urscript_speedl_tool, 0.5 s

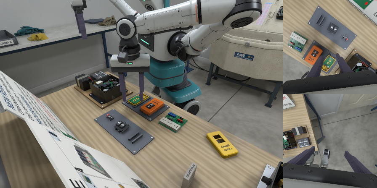R -320 216 928, 0 100 0, -40 0 92, 128. L -42 367 535, 0 100 0, -100 0 3, 54. Base. Camera 1319, -1 55 83, 100 2 0

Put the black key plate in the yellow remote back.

speedl(in_tool([0.000, 0.000, 0.000, 0.00, 0.00, 0.00]), a=5) # right
rq_move(0) # right
speedl(in_tool([0.077, 0.020, -0.001, -0.01, 0.00, -1.61]), a=5) # left
rq_move(147) # left
set_base([0.000, 0.000, 0.000])
